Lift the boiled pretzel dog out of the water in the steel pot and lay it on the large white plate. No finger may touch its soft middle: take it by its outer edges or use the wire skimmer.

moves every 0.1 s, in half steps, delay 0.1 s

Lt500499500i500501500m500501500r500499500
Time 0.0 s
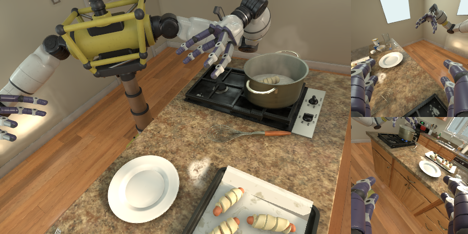C543 R322627411587549495513468406201t529383735i529616735m471616735r471384735e202665489 L504613451421539452454515588202t529617735i529383734m471383734r471617734e592661575

L507496492502502503500t500488500i500512500m500512500r500488500
L516488479507504508500i500512500m500512500r500488500
L525480464514508513500t500490500i500511500m500511500r500489500
L535470452521510516500t500494500i500511500m500511500r500489500
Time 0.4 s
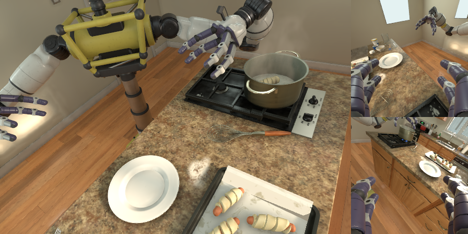C543 R322627411587549496513468406201t529383735i529616735m471616735r471384735e202665489 L507611447417537457457508590183t529605735i529396735m471396735r471604735e594655572

L535474457519508512500t500495500i500511500m500511500r500489500
L525482472513502506500t500494500i500511500m500511500r500489500
L513490486508496502500t500493500i500511500m500511500r500489500e507462505
L507492489505496501500t500492500i500511500m500511500r500489500e505470504
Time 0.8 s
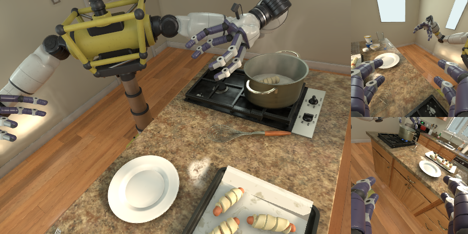C543 R322627411587549496513469406201t529383735i529616735m471616735r471384735e202665489 L512606441413536465461494592162t529597735i529409735m471409735r471591735e598637571

L506494487505498501500t500492500i500511500m500511500r500489500e505466504
L511494487506498503500t500492500i500511500m500511500r500489500e505460504
L514492487506496503500t500491500i500511500m500511500r500488500e504466507
L514492487505498501500t500491500i500511500m500511500r500488500e501484495
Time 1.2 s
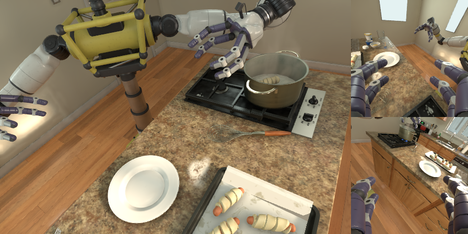C543 R322627411587549495513468406201t529383735i529616735m471616735r471384735e202665489 L514605439413536467460489591137t529586735i529423735m471423735r471577735e599628572

L511492487507498500500t500491500i500512500m500512500r500488500
L513490486510498501500t500491500i500512500m500512500r500488500
L517488485514496501500t500490500i500512500m500512500r500488500
L524486481519492501500t500490500i500512500m500512500r500488500e491530445
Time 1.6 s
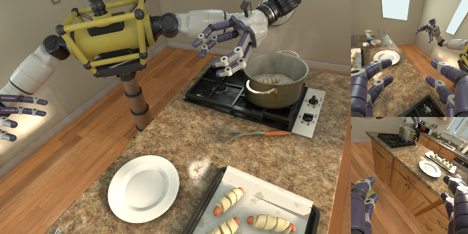C543 R322627411587549496513469406201t529383735i529616735m471616735r471384735e202665489 L518603436413538468459481589111t529574735i529437735m471437735r471562735e599630565

L525486479521492500500t500490500i500512500m500512500r500488500e489530442
L527484479524488498500t500489500i500512500m500512500r500488500e490514448
L531482482529482495500t500488500i500505500m500505500r500495500
L530486487529478495500t500488500i500505500m500505500r500495500
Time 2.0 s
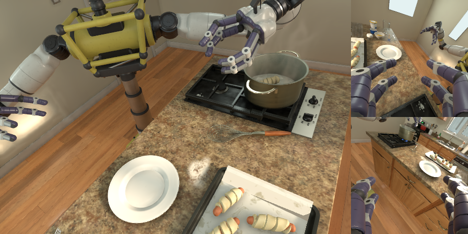C543 R322627411587549496513469406201t529383735i529616735m471616735r471384735e202665489 L524600432416544468451465580084t529560735i529450735m471450735r471549735e597633554

L529488490526474494500t500488500i500504500m500504500r500496500
L529490495526472494500t500499499i500503499m500503499r500497499
L527490498525472495500t500497499i500508499m500508499r500492499
L522494499522472494500i500501500m500501500r500499500
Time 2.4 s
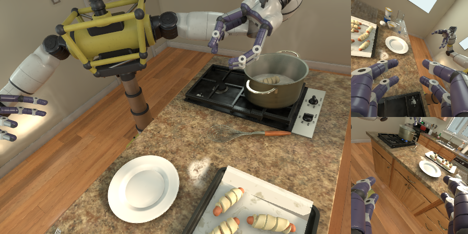C543 R322627411587549496513469406201t529383735i529616735m471616735r471384735e202665489 L531598430425554463436452560072t529552734i529455734m471455734r471545734e597628553

L523496500522472494500t500494500i500504500m500504500r500496500e504472511
L523496503522470494500t500498500i500498500m500498500r500503500e505474516
L521496504520470495500t500496500r500502500e503476510
L519498505519468496500i500498500m500498500e502482508
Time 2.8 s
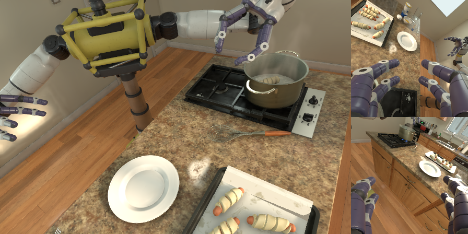C543 R322627411587549496513468406201t529383735i529616735m471616735r471384735e202665489 L536598431436564457423446535066t529547734i529456734m471456734r471544734e598623554

L519498505519468496500e501486502
L518500508518470494500
L518500508518470494500
L518502508519468496500
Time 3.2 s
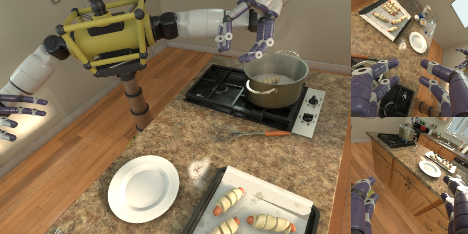C543 R322627411587549496513468406201t529383735i529616735m471616735r471384735e202665489 L541598432449572453417445508065t529545734i529455734m471455734r471545734e598620555

L518500508517466497500
L517502509516468495500
L517502509516468495500
L517504509516468495500
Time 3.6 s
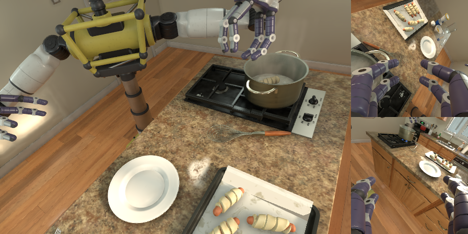C543 R322627411587549495513469406201t529383735i529616735m471616735r471384735e202665489 L545599433462579451417448479064t529545734i529455734m471455734r471545734e598618553

L518506511516466495500
L518504511514466496500
L518506511514466496500
L518506511514466496500
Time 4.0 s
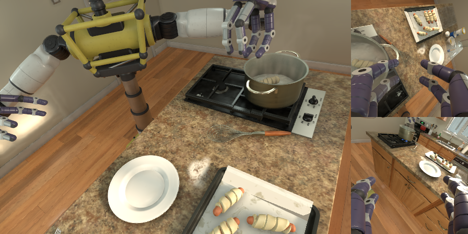C543 R322627411587549496513469406201t529383735i529616735m471616735r471384735e202665489 L551600436478585452427453450064t529545734i529455734m471455734r471545734e597617551

L518506511514466496500
L518506511513466495500e494484482
L518508511513466495500e496474489
L518508511513468495500e497474490
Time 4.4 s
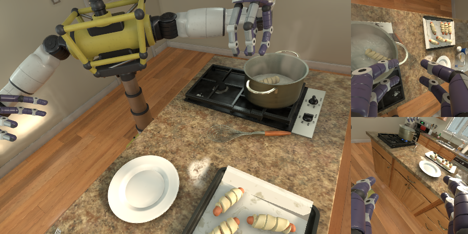C543 R322627411587549496513469406201t529383735i529616735m471616735r471384735e202665489 L555602438491589456440460431064t529545734i529455734m471455734r471545734e597613548

L520508511513466495500e497470495
L519508510510470494500e497476495
L515506510509474495500e498482497
L513506506507476496500e499478503
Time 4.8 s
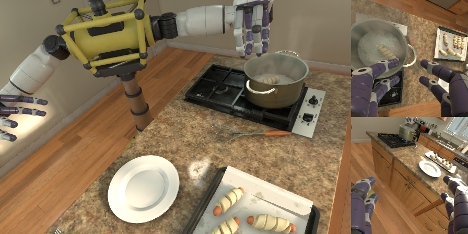C543 R322627411587549495513469406201t529383735i529616735m471616735r471384735e202665489 L560604441504593463459468415064t529545734i529455734m471455734r471545734e596608547

L516506507507478496500e501470513
L514506508506480494500e501468518
L514506508504480495500e499468514
L514506508504480495500e499468514
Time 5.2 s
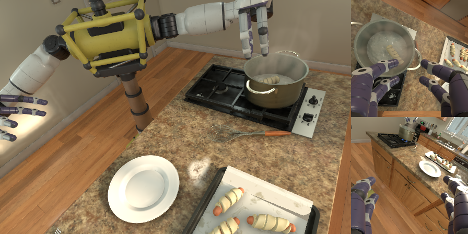C543 R322627411587549495513468406201t529383735i529616735m471616735r471384735e202665489 L563605443512594468471473408064t529545734i529455734m471455734r471545734e596601549

L516508507504478495500e498468513
L516508507504478495500e497468511
L517508506506478494500e496462514
L518506508506478494500e495462512
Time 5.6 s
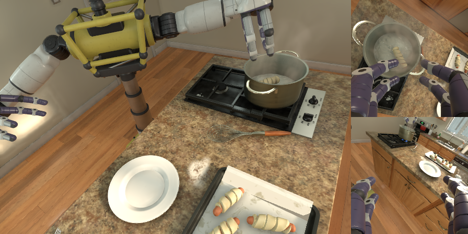C543 R322627411587549495513468406201t529383735i529616735m471616735r471384735e202665490 L567607444520595475486477404064t529545734i529455734m471455734r471545734e595594552

L519508510506476494500e495460515
L524510509505474493500e494460513
L528512509506472490500e492458509
L529514511506472490500e489456509
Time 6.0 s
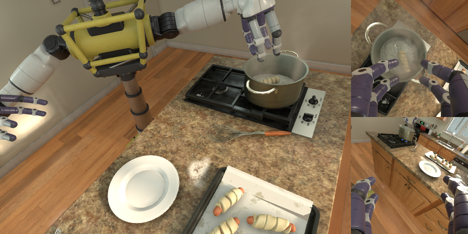C543 R322627411587549495513468406201t529383735i529616735m471616735r471384735e202665490 L572610447529594484505482402064t529545734i529455734m471455734r471545734e594585554

L531514510506472490500e488456507
L531512510506474490500e489460504
L526510505505480493500e491470501
L518508503503488494500e495484499
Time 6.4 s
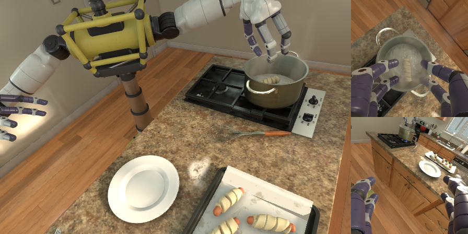C543 R322627411587549495513468406201t529383735i529616735m471616735r471384735e202665490 L579612449537593494523485404064t529545734i529455734m471455734r471545734e591577555

L508504502e497492499
L501500502501498497500
hold
hold
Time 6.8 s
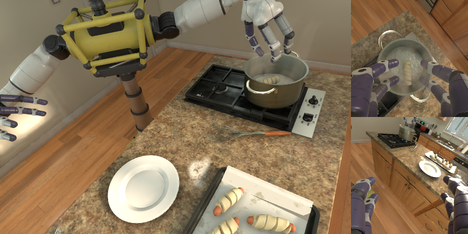C543 R322627411587549495513468406201t529383735i529616735m471616735r471384735e202665490 L580613450539592496525486404064t529545734i529455734m471455734r471545734e591576555

hold
L510518501t500499500i500502500m500502500r500498500
L520536502t500496500i500504500m500504500r500496500
L533558504i500504500m500504500r500496500
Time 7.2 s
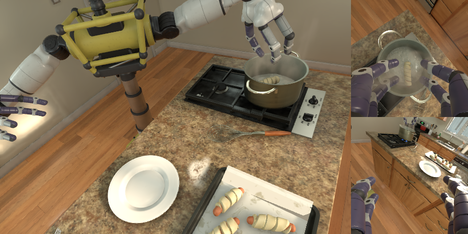C543 R322627411587549495513468406201t529383735i529616735m471616735r471384735e202665490 L582616450539592496525486404062t529544734i529457734m471457734r471543734e592578556

L538568506t500496500i500504500m500504500r500496500
L535572505t500496500i500504500m500504500r500496500
L534578506t500496500i500504500m500504500r500496500e515546526
L529580506t500499500i500501500m500501500r500499500e514546529
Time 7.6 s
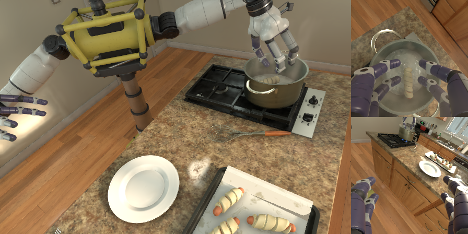C543 R322627411587549495513468406201t529383735i529616735m471616735r471384735e202665490 L590632451539592497525486404051t529538734i529462734m471462734r471538734e595589560

L521580504t500497499i500505499m500505499r500494499e514552524
L511578503t500499500i500501500m500501500r500499500e513554518
L507570500t500497500i500505499m500505499r500495499
L503556501t500502501i500498501m500498501r500501501
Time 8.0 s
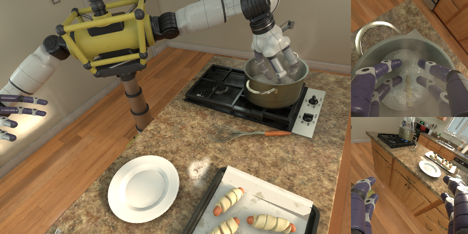C543 R322627411587549495513469406201t529383735i529616735m471616735r471384735e202665489 L593649452539592497525486404046t529536734i529464734m471464734r471535734e598598563

L500540500t500499500i500503500m500503500r500497500
L499534503t500501501i500498501m500498501r500503501
L500528500
L500518500
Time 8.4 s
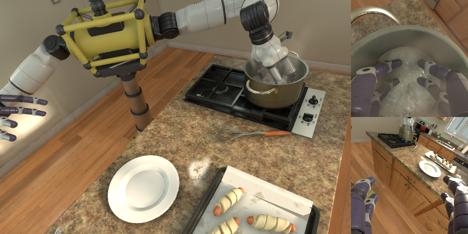C543 R322627411587549495513468406201t529383735i529616735m471616735r471384735e202665489 L594657452539592497525486404047t529537735i529464734m471464734r471536734e598601564

Lr500501500
hold
hold
Lt500494500i500505500m500505500r500495500
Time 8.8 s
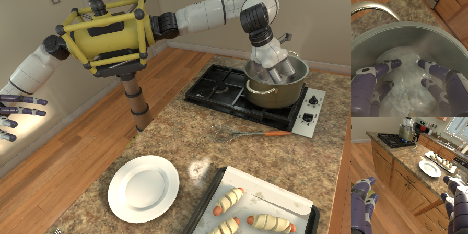C543 R322627411587549495513468406201t529383735i529616735m471616735r471384735e202665489 L593658452539592496525486404048t529537735i529464735m471464734r471536734e598602565

L497502499
Lt500494500i500505500m500505500r500495500
Lt500494500i500505500m500505500r500495500
Lt500494500i500505500m500504500r500495500
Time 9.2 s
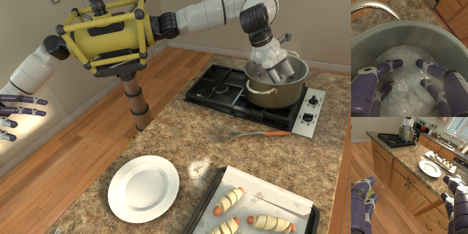C543 R322627411587549495513468406201t529383735i529616735m471616735r471384735e202665489 L593658452539592496525486404035t529530735i529469735m471470734r471531734e598602565

L500502500t500494500i500505500m500505500r500495500
Lt500494500i500505500m500505500r500495500
Lt500494500i500505500m500505500r500495500
Lt500494500i500505500m500505500r500494500
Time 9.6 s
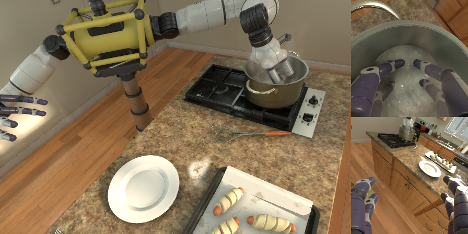C543 R322627411587549495513468406201t529383735i529616735m471616735r471384735e202665489 L593658452539592496525486404020t529521735i529475735m471474735r471527735e598602565

Lt500494500i500505500m500506500r500494500
Lt500494500i500505500m500506500r500493499
Lt500494500i500505500m500507499r500492499
Lt500494500i500505500m500508499r500497499
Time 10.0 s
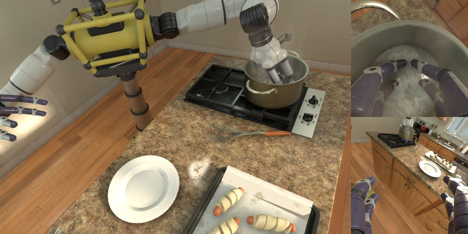C543 R322627411587549495513468406201t529383735i529616735m471616735r471384735e202665489 L593658452538592496525486404007t529514735i529481735m471476736r471524736e598602565

Lt500494500i500505500m500502499
Lt500494500i500505500
L500500500t500495500i500505500m500501499
L500482500i500506500
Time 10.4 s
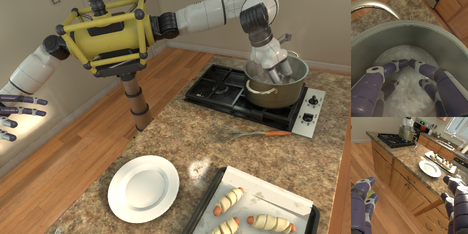C543 R322627411587549495513468406201t529383735i529616735m471616735r471384735e202665489 L593658452538592496525486404000t529508736i529485735m471477735r471525736e598602565

L500458500t500497499i500507499
L499432498i500508499
L499416498i500509498e494464490
L499402498t500494497i500507497m500506498r500493498e491454484
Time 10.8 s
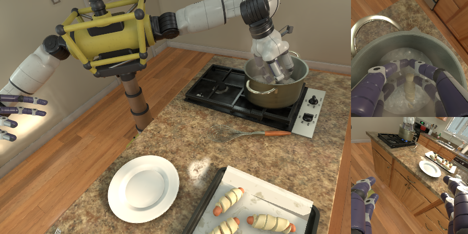C543 R322627411587549495513468406201t529383735i529616735m471616735r471384735e202665489 L593645452538592496525485404000t529509736i529488737m471477735r471524736e598598563

L500390500t500492496i500509495m500509497r500490497e489450481
L499388498500502500500r500491497e487450482
L498390497501504497500t500492497e485446483
L493392495500508496500e481436488
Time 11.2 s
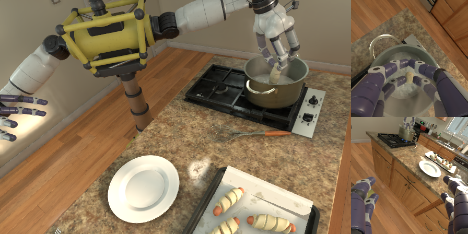C543 R322627411587549495513468406201t529383735i529616735m471616735r471384735e202665489 L593621452538592495523485404000t529508735i529487736m471479735r471521735e595588560

L491390492500514496500e479428496
L486388492499516494500e476426495
L481394488499518494500e475432494
L463408476498522492500e473436486
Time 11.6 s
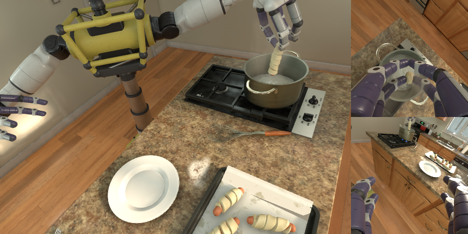C543 R322627411587549495513468406201t529383735i529616735m471616735r471384735e202665490 L590598449539591490511484402000t529507736i529487736m471480734r471521735e590572559

L439424464498526492500e472442479
L422454453498528492500e474454476
L411482447496528493500e477464472
L408502445496528493500e480472470
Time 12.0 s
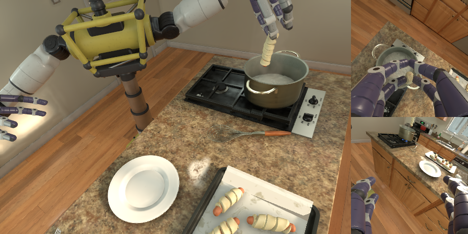C543 R322627411587549496513469406201t529383735i529616735m471616735r471384735e202665489 L574587439541589481490483402000t529507736i529487736m471480734r471520735e584561553

L408508445496528493500e480476470
L406512446495528496500e481478472
L405516444496530498500e483482471
L403520445496532498500e485486470
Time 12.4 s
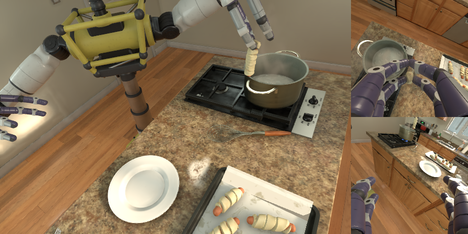C543 R322627411587549496513469406201t529383735i529616735m471616735r471384735e202665489 L554589427542586471469483406000t529507736i529487736m471480734r471520734e579555545

L407522448495532499500e486492471
L407528448495532499500e486494471
L408532449496534498500e486496471
L409534451496534498500e487498470
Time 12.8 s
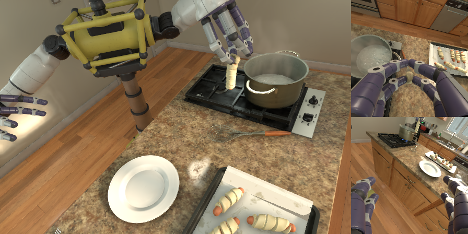C543 R322627411587549496513469406201t529383735i529616735m471616735r471384735e202665489 L534594415538584461448484416000t529507736i529487736m471481734r471520734e574551537

L408534449495534499500e488502468
L408536449495534499500e487502466
L411538450495534496500e484502465
L411536450495534496500e484504465
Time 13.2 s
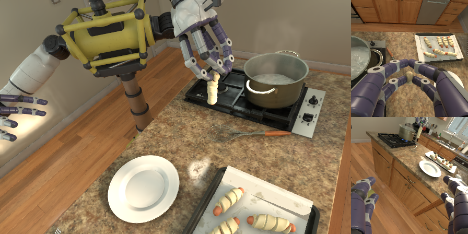C543 R322627411587549496513469406201t529383735i529616735m471616735r471384735e202665489 L515601404532581451429486430000t529507736i529487736m471481734r471519734e569549529

L408536449496534498500e481504460
L408534449495534499500e482506462
L411534450495534499500e482508462
L411536450495534499500e481510460
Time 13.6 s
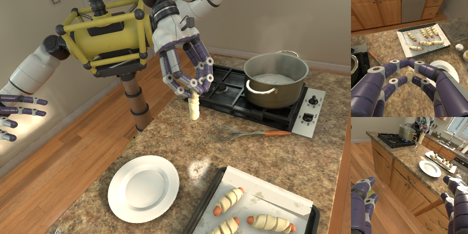C543 R322627411587549496513469406201t529383735i529616735m471616735r471384735e202665489 L494609392523579444414489449000t529507736i529487736m471481734r471519734e562548518

L412534449496534498500
L411534450495534496500
L410534448494534497500
L411536450494534497500e475514457
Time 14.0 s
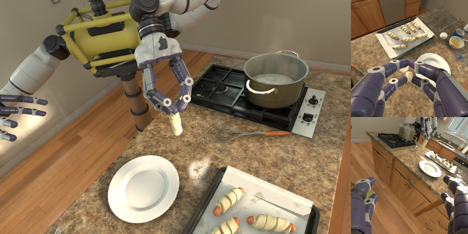C543 R322627411587549496513469406201t529383735i529616735m471616735r471384735e202665489 L475616381513578438405493471000t529507736i529487736m471481734r471519734e555550507

L411538447496534498500e473512458
L413540451496534498500
L418544455494534497500
L430548460494532497500
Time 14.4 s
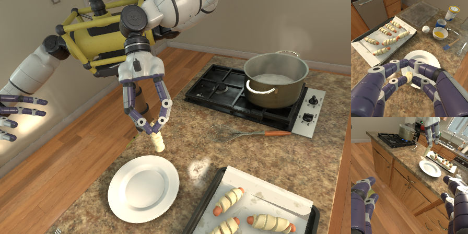C543 R322627411587549496513469406201t529383735i529616735m471616735r471384735e202665489 L453626369501576435400499498000t529507736i529487736m471481734r471519734e547552496

L442548469495530499500
L460540479496524500500e502526483
L475532485496516500500
L489516493497508502500
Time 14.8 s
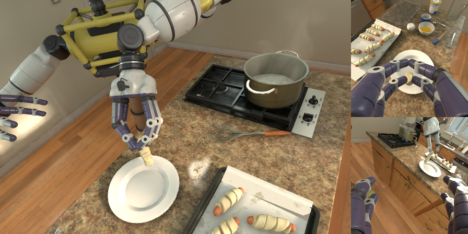C543 R322627411587549496513469406201t529383735i529616735m471616735r471384735e202665489 L445633364493575435401501511000t529507736i529487736m471482734r471519734e544557490

hold
hold
hold
hold
